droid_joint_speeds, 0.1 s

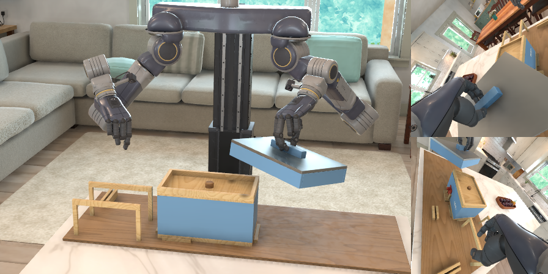R joints 64 45 -51 109 67 -98 -26, 438 -252 217, 1 1 -100, 70 72 1, 17, tips 15 25 125, 15 69 126, 6 44 74, -10 41 66, -22 39 60. L joints 65 57 -60 111 66 -78 -20, 498 237 265, 27 6 -96, -70 70 -15, 14, tips 15 -33 124, 23 -62 125, 5 -62 125, -10 -43 56, -22 -42 51. Torso joints 734. Base. Camera 2057 288 792, -94 -17 -31, -18 98 1

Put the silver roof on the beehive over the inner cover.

[0.02, -0.03, -0.02, 0.00, -0.02, 0.01, -0.03, 0.82, 0.000, 0.000, 0.000, 0.000, 0.000, 0.000, 0.000, 0.000, 0.000, 0.000, 0.000, 0.000, 0.000, 0.000, 0.000, -0.58, -0.01, -0.18, 0.37, -1.09, -0.17, 1.50, 1.00, 0.000, 0.000, 0.000, 0.000, 0.000, 0.000, 0.000, 0.000, 0.000, 0.000, 0.000, 0.000, 0.000, 0.000, 0.000, 0.011, 0.000, 0.000, 0.00]
